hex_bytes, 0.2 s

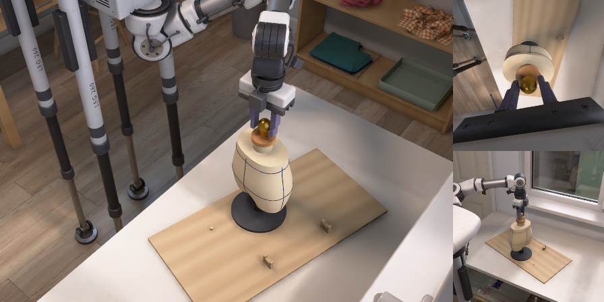R 84 811 876, -1 100 -1, 81 0 -58, 38. Base. Camera 1121, 0 71 70, 100 0 0

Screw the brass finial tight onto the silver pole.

800800800800800800C55800800800
